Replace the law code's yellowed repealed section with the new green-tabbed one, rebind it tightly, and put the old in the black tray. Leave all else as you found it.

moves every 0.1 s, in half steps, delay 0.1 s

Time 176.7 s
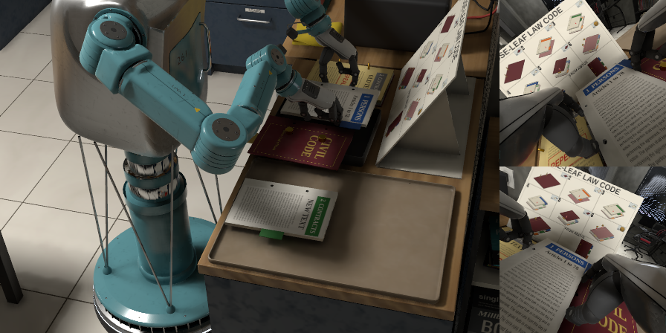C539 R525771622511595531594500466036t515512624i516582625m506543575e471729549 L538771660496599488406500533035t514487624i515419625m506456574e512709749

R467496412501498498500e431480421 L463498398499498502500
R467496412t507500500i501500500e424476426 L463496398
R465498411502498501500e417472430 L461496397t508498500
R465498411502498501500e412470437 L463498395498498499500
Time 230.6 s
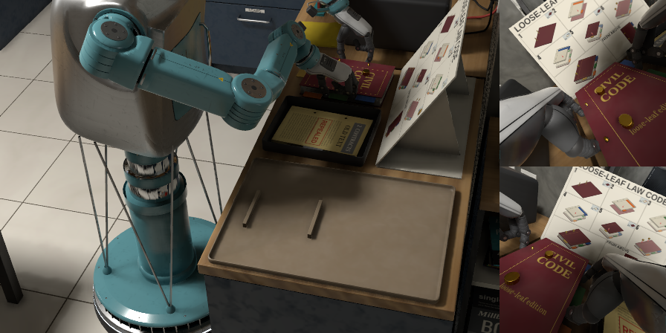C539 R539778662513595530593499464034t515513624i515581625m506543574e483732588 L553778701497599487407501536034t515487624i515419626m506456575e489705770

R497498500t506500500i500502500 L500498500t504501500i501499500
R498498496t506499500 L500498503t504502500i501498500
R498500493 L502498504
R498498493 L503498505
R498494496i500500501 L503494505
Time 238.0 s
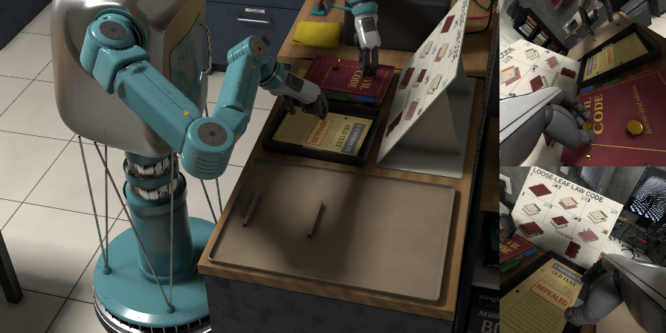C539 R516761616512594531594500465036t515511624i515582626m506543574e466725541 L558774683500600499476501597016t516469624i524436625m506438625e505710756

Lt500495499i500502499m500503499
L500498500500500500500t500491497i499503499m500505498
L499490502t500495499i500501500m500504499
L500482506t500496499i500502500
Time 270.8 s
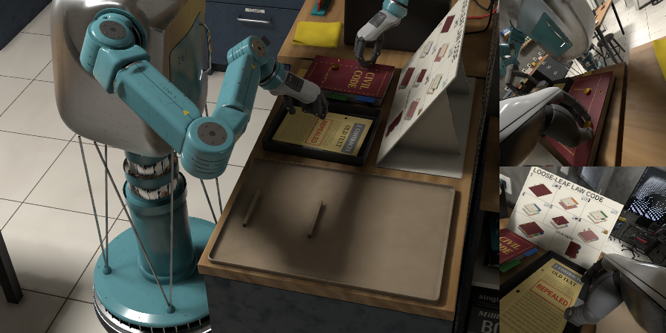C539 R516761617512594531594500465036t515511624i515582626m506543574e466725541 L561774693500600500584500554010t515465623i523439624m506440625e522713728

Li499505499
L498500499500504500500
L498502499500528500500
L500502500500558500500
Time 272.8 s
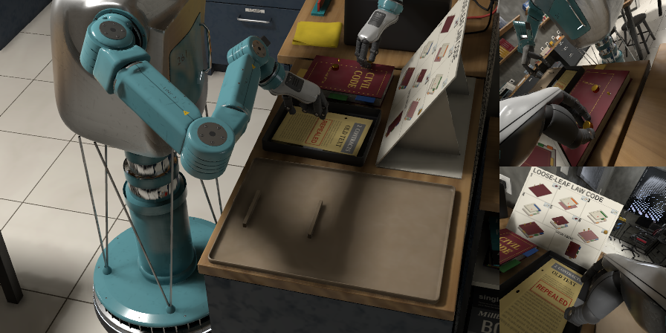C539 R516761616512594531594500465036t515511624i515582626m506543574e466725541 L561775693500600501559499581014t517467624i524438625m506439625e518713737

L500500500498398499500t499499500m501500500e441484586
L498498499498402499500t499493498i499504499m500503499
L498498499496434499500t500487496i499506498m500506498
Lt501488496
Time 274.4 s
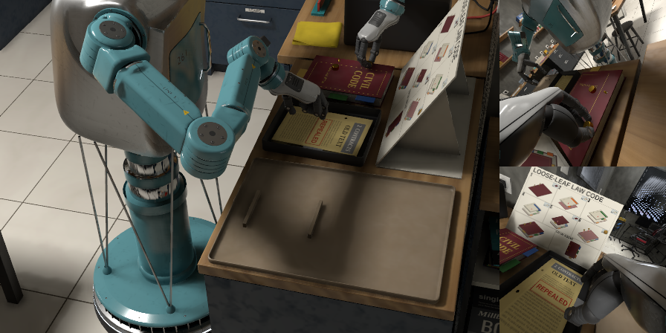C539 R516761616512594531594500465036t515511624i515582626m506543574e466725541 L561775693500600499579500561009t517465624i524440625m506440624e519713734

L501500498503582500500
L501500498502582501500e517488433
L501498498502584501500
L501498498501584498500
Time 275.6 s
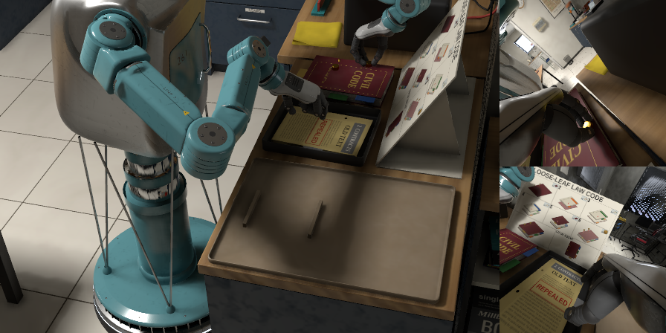C539 R516761616512594531594500465036t515511624i515582626m506543574e466725541 L561775692501600500594499465010t516465624i524440625m507440625e525711714

L500500503499410502500t501501500i500498500m500499500e495504527
L499500502500406500500t501502500i500498500m500499500
L499500502500406500500
L499500502500406500500
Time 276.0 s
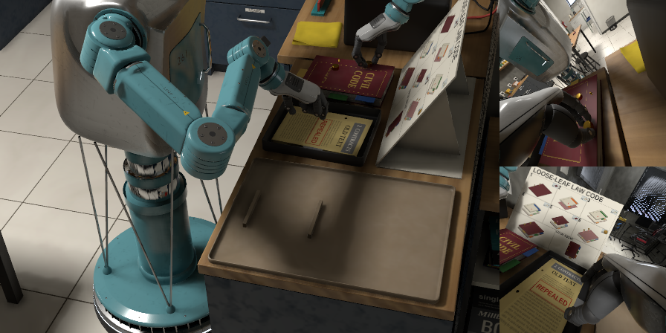C539 R516761616512594531594500465036t515511624i515582626m506543574e466725541 L561775692501600500596499529014t517467624i525438625m506438625e524712720

L499500502500404500500e467502592
L499500502497406500500t499501500i499499500
L499500502497406500500
L499500502498406499500t498499500i499502500m500502500
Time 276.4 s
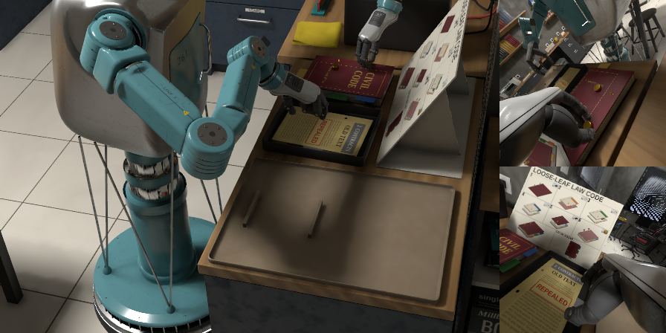C539 R516761616512594531594500465036t515511624i515582626m506543574e466725541 L561775693500600500555500584016t517468624i524437625m506438625e517713738

L497500500500406500500t499499500i500501500m500501500e446482580
L498500499498410499500t500494499i500502499m500502499
L498500499498440499500t501490497i499504499m500504498
Lt501487496i499506498m500505498
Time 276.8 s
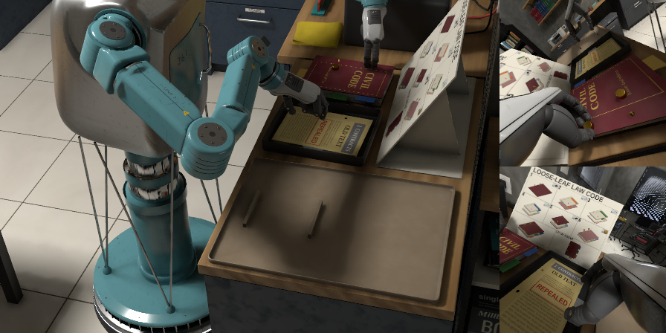C539 R516761616512594531594500465036t515511624i515582626m506543574e466725541 L561775693500600501492499600013t515467624i524439625m506439625e507710755

L498500499497496500500
Li499506498m499505498
hold
L500500497501504498500t503488496
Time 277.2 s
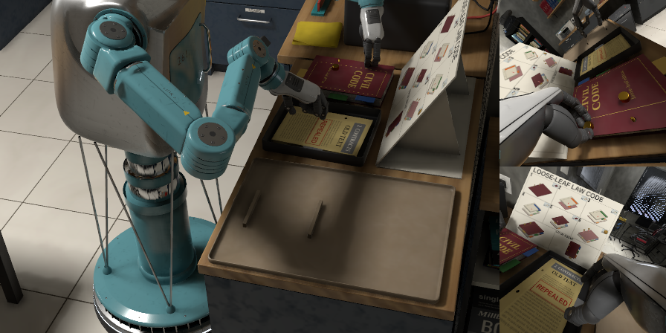C539 R516761616512594531594500465036t515511624i515582626m506543574e466725541 L561775693500600499487501599010t514465624i524440625m506441624e505710757

L501500498501532498500
L501500498500562500500
L501502498500578500500
L500502497500582500500
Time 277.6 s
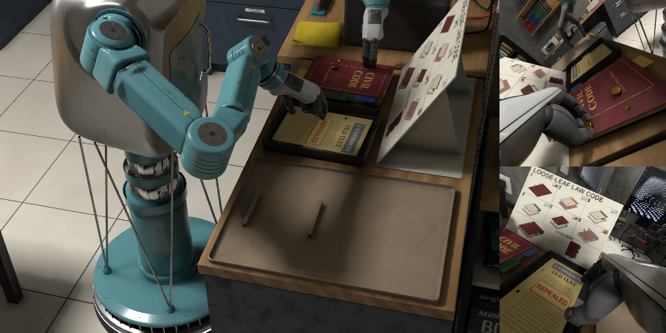C539 R516761616512594531594500465036t515511624i515582626m506543574e466725541 L561775693500600500516500599010t517465623i523439625m505442624e508711753

L498502499500582500500e549504426
L498502499502582501500t498489496m501502499
L498502499502584501500
L498502499502584501500
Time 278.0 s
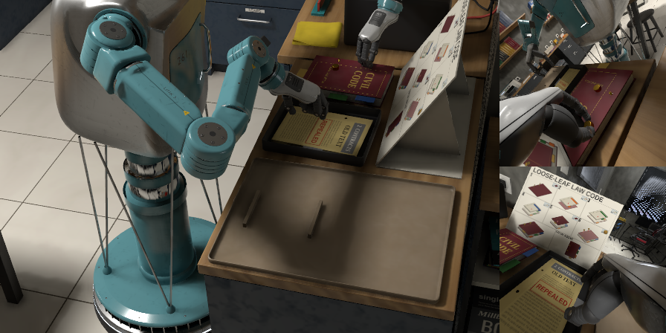C539 R516761616512594531594500465036t515511624i515582626m506543574e466725541 L561775693500600499569501573009t518465623i523439625m506442623e517713738

L498500499501582498500
L498500499501580498500t496489496
L500500500502474501500
L500500503500440503500
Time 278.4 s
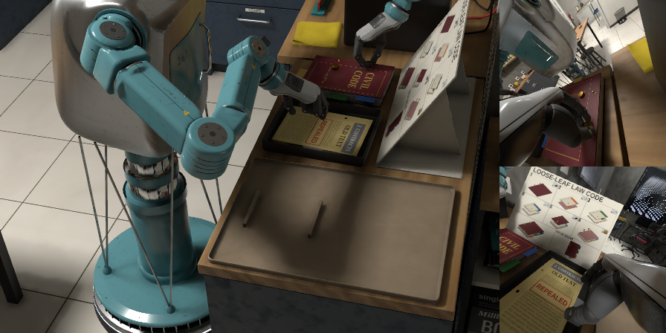C539 R516761616512594531594500465036t515511624i515582626m506543574e466725541 L561775692501600499595500530010t518465623i524439625m506442623e523713722

L499500504
hold
hold
L500502500500528500500e509492474
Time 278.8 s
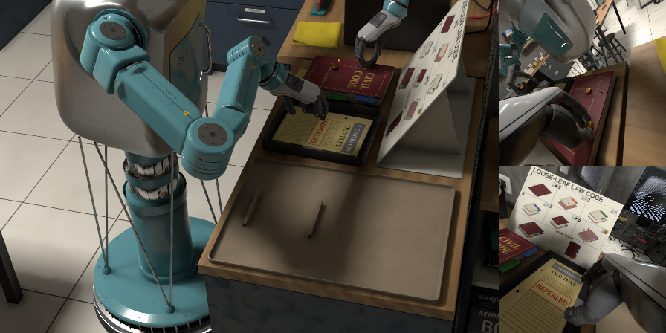C539 R516761616512594531594500465036t515511624i515582626m506543574e466725541 L561774692500600499585501553009t514464623i524439625m506441624e521714728

L500502500500556500500
L500502500501568498500
L500502500501562498500t500492498i499505499m500502500
Lt500498499i500502499m500500501
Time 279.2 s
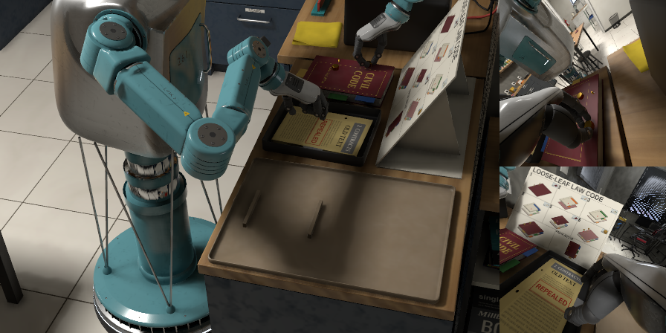C539 R516761616512594531594500465036t515511624i515582626m506543574e466726541 L562774692500600499598500518009t514464623i524438625m506442623e524713720

L500502503502504501500t500501500i500501499m500498500
L499500504500488500500t500502500i500500499m500497500
L499496504500484500500t500502500i500499500m500496500
L499484502t500503500i500498500m500496500
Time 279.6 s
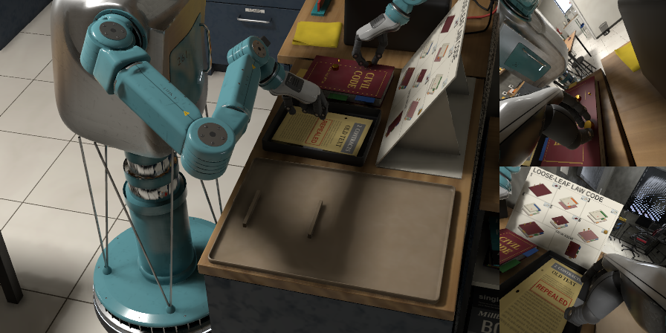C539 R516761616512594531594500465036t515511624i515582626m506543574e466726541 L561774692500600499599500514012t514466623i524438624m506440624e524713718

L496474499500494500500t500503500i500497500m500496500
L487478497500484500500t501504501m500496501
L476488498500472500500t501505501i500497500m500496501e487492552
L469494497500464500500i500498501m500497501
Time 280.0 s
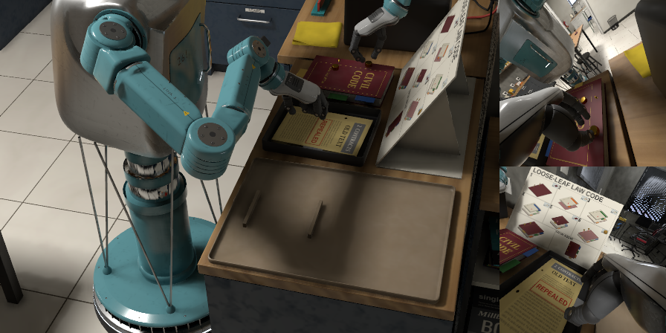C539 R516761616512594531594500465036t515511624i515582626m506543574e466725541 L559770692500600499597500524020t515470623i524435625m506435624e523711723

L464498496500462500500t500503501
L464500496500460500500m500499501
L464500496499460502500t500501500i500499500m500499500
L466500497499462502500t500501500m500499500
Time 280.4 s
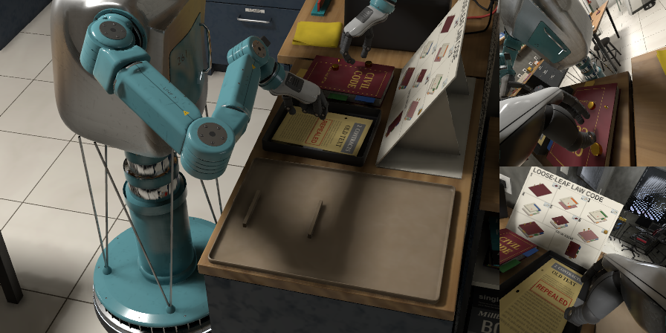C539 R516761616512594531594500465036t515511624i515582626m506543574e466725541 L552770691501600500586499551026t515474624i524433625m506433625e518711737

L464500496500462500500
L465500494500462500500
L464500496499462502500
L466500497499462502500
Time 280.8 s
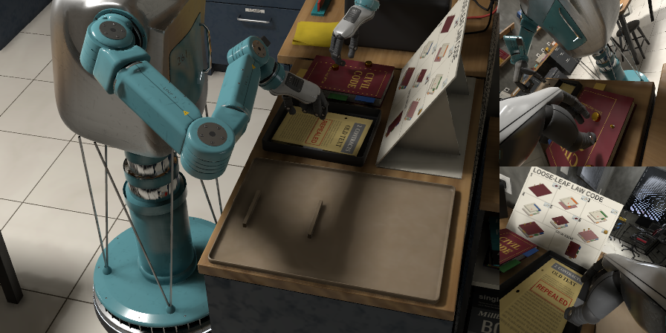C539 R516761616512594531594500465036t515511624i515582626m506543574e466725541 L544770690501600500568499573027t515474624i524432625m506432625e511711749

L470500498500466500500e467490540
L481500497500480500500e481490523
Le494496508
hold
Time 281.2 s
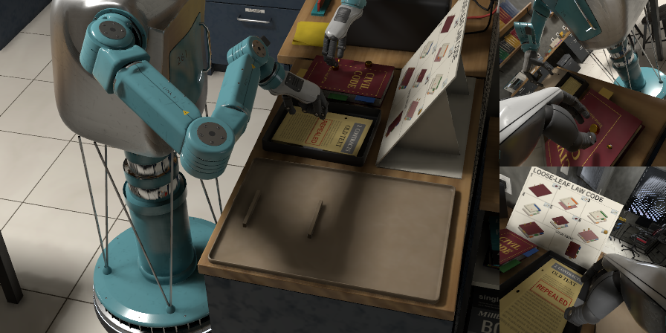C539 R516761616512594531594500465036t515511624i515582626m506543574e466725541 L539770690501600501553499585027t515474624i524432625m506432625e505709757

hold
L500508503500498500500t500499500
L502516504500492500500i500502500m500501500
L502518504500482500500t501496500
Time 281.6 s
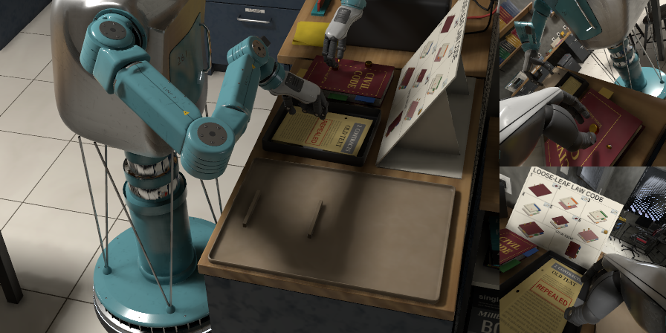C539 R516761616512594531594500465036t515511624i515582626m506543574e466725541 L539771690500600500552499586027t515474624i524432625m506432625e505710757

L502516501499472502500t500498500i500502500
L500514500499466502500t500495500i500505500m500504500
L500512500500468500500t500496500i500505500
L500508500500480500500t500496500i500505500m500504500
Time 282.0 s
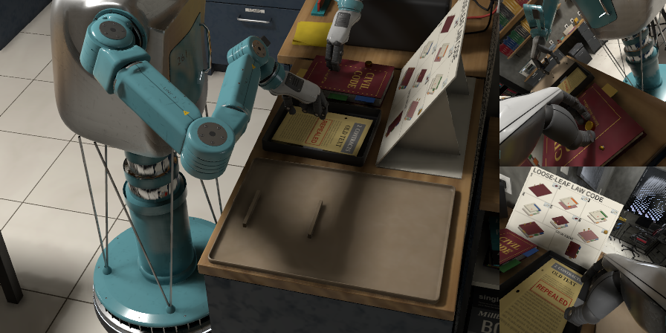C539 R516761616512594531594500465036t515511624i515582626m506543574e466725541 L540774691499600500533500594019t515470624i524436625m506435625e502710760

L498502499500492500500t500499500i500501500
L500500500t500496498i500502499
L500500500500502500500t501491497i499504498m500503498
Lt501493498i499504499m500502499
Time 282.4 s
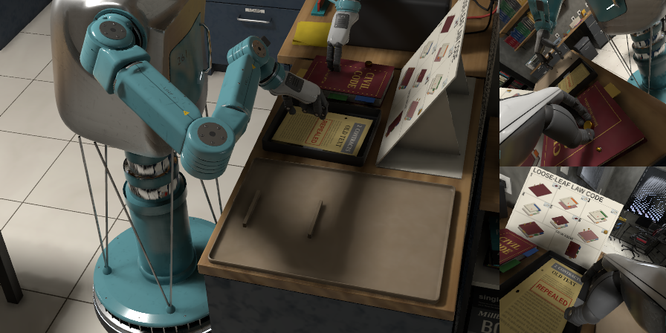C539 R516761616512594531594500465036t515511624i515582626m506543574e466725541 L540775691499600500527500596014t515467624i524439625m506438625e500710761

L500498500t501497500m500501500
L502488501t501497499
L502480504500496500500t501495499i499505499m500501500
L504484511500484500500t501494498
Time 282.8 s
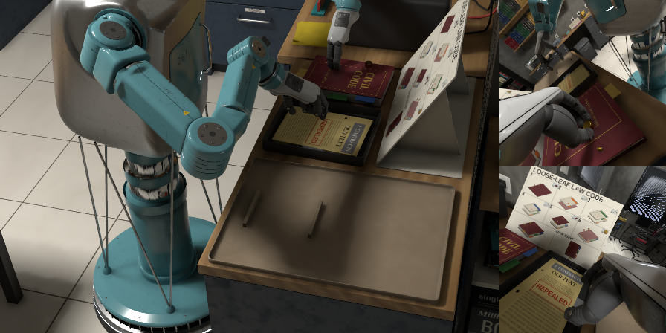C539 R516761616512594531594500465036t515511624i515582626m506543574e466725541 L540773691499600500527500596012t515466624i524439625m506439625e501710761

L504492517500470500500t501493498i499505498m500502499
L506498521500464500500t501492498i499506498m500503499
L508498522498464499500
L508500522500464500500i499506498
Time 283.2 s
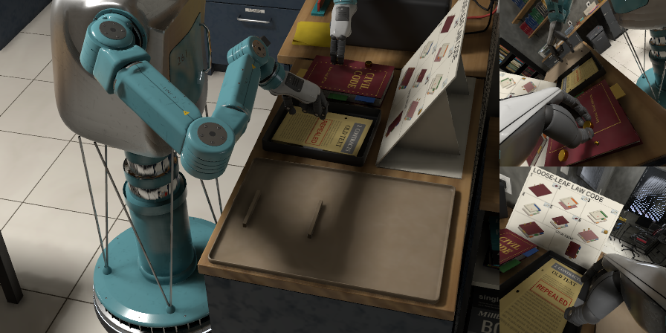C539 R516761616512594531594500465036t515511624i515582626m506543574e466725541 L541772694499600500506500600011t515465623i524439625m506440624e496708765

L506500524500464500500
L506502521500468500500
L506504518500474500500
L502502510500484500500
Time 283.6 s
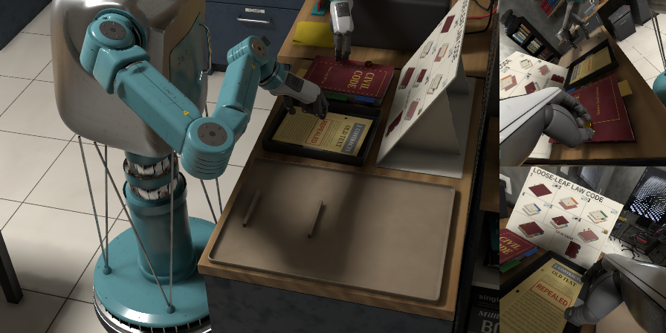C539 R516761616512594531594500465036t515511624i515582626m506543574e466725541 L542772699499600500481500598011t515465624i524439625m506440624e490705769

hold
L500500500
hold
hold
L500504500
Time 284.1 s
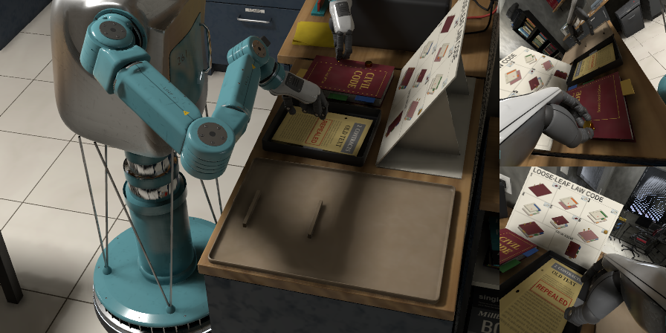C539 R516761616512594531594500465036t515511624i515582626m506543574e466725541 L543772700499600500477500597011t515465624i524439625m506440624e489705770

L499510502
L499512502
L500510500500506500500
L500506500500542500500
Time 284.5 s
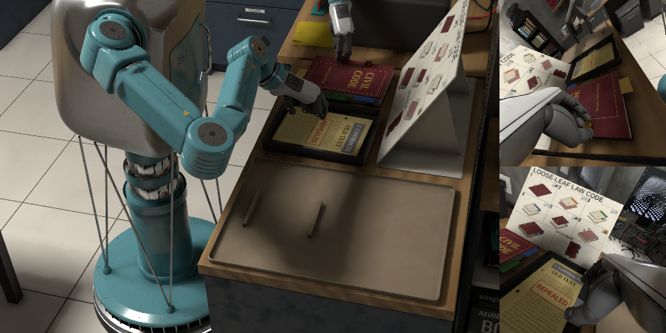C539 R516761616512594531594500465036t515511624i515582626m506543574e466725541 L542774700499600500477500597011t515465624i524439625m506440624e489705770

L500502500500580500500e550514466
L501502498500602500500t502491498
L501502498500612500500t502490497i499507498m500503498
L500502500500614500500t502488496m500504498
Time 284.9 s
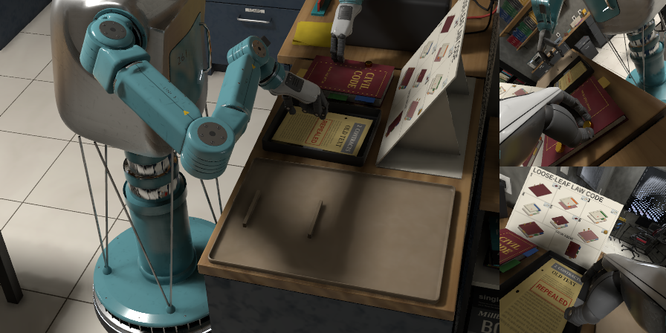C539 R516761616512594531594500465036t515511624i515582626m506543574e466725541 L543774700500600500535500594011t515465624i524439625m506440624e498708764

L500502500502614501500e569512425
L500500500502614501500
L500500500502614501500
L500502500501614498500
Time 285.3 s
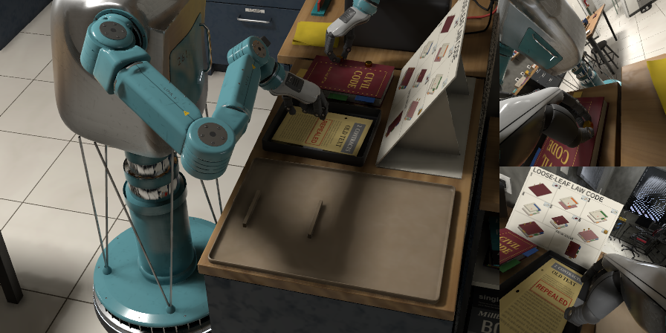C539 R516761616512594531594500465036t515511624i515582626m506543574e466725541 L543774700500600499593501536010t516465624i524440625m506441624e512712748

L500502500501614498500e534488445
L500500500503612500500e530468452
L500500500503606500500t501490497m500503499e523456467
L502500501500538500500t500496499i500503499m500501500
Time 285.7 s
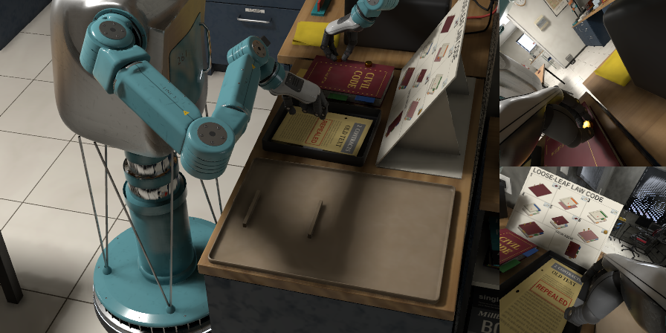C539 R516761616512594531594500465036t515511624i515582626m506543574e466725541 L543774699500600500589500455010t516465624i524440625m506440624e519709736

L502500504500450500500t500501500i500499500m500499500e497494510
L502502504500398500500t500501500
L500502503500386500500t501501500i500498500m500499499
L500500500500384500500e468504557
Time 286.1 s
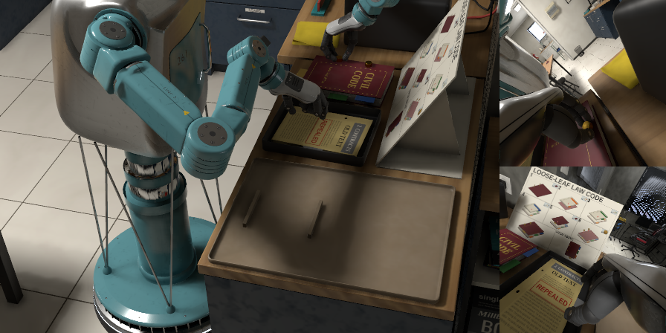C539 R516761616512594531594500465036t515511624i515582626m506543574e466725541 L543774700500600500599500488013t515467624i524439625m506438624e519707737

L502500501500384500500i500499500
L500500503500384500500
L499498502500382500500e440492578
L500498500500382500500m500501500
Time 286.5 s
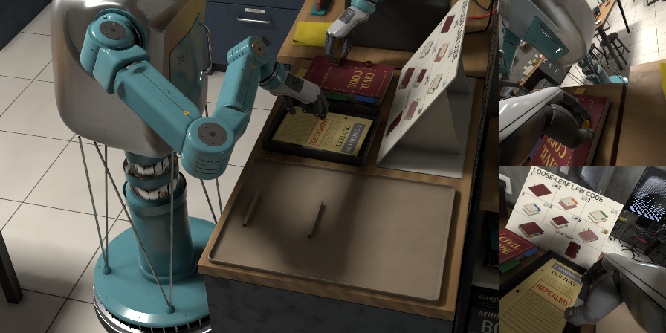C539 R516761616512594531594500465036t515511624i515582626m506543574e466725541 L543775700500600501575499566015t515467624i524437625m506438624e511707750

L500498500497384500500i500501501m500497502
L500498500497388500500t500499500i500501500m500498501
L499498502500392500500t501493499i499503499m500501500
L500498500498446499500t501488497i499506498m500505499
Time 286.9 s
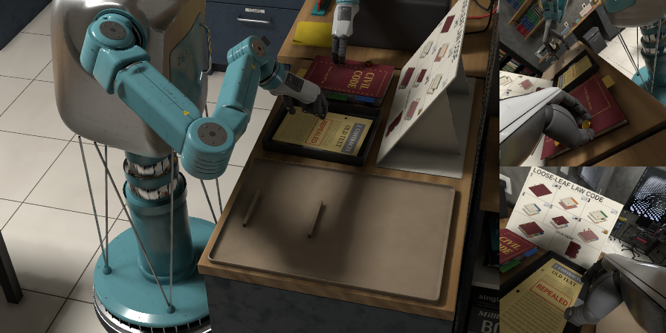C539 R516761617512594531594500465036t515511624i515582626m506543574e466725541 L542775700499600502503498600015t515467624i524438626m506436625e496705765

L501496498496528499500t501487496i499506498m500506498
L503498497496586502500t501490497e555506460
L503498497499606502500t501492498m500503499
L503496497499612502500t501491497m500503499
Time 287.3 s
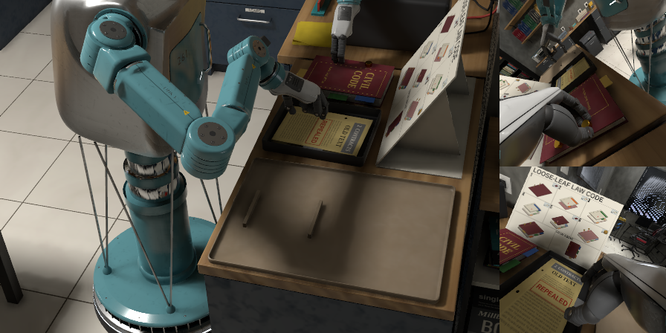C539 R517761617512594531594500465036t515511624i515582626m506543574e466725541 L542775700500600500528500596010t515464624i524439625m506439624e497705765

L503496497499614502500t501489496i499506498m500504498
L501496496499614502500t501488496i499507498e566504422
L500496497500614500500m500505498
L500496497500614500500t500488496
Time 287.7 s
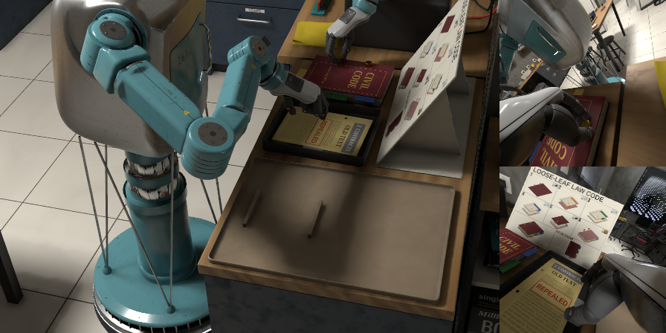C539 R517761616512594531594500465036t515511624i515582626m506543574e466725541 L543775700500600500590500544010t516464624i524440625m506439624e512707749

L498496499500614500500e536494439
L498496499500614500500
L498496499502614501500
L500496500502572501500t501493498i499503499m500503499
